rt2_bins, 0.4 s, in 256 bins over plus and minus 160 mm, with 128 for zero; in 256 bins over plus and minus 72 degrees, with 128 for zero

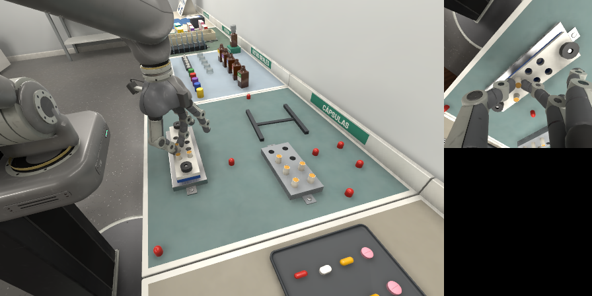R 349 -20 64, 0 0 -100, 74 68 0, 7, tips 0 -16 175, 30 103 173, 0 14 178, -30 95 176. Base. Camera 361 -472 407, 18 74 -65, 96 -28 -6

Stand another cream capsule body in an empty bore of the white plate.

0 128 128 125 128 128 128 255 128 128 128 128 128 128 128 128 128 128 128 128 128 128 128
